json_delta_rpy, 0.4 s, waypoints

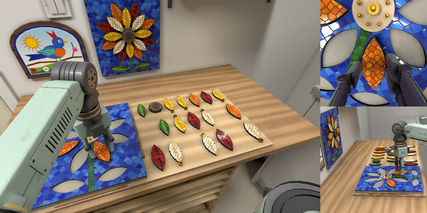R 595 254 54, 1 1 -100, 37 -93 -1, 41. Base. Camera 243 180 485, 72 -24 -65, -31 -95 1

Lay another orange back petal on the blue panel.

{"arm": {"position": {"x": -0.2, "y": 0.5, "z": -5.8}, "rotation": {"roll": -0.5, "pitch": 0.3, "yaw": 0.0}, "grip": 0.29}, "base": {"forward": -0.5, "left": -0.3, "turn_left": 0.0}}
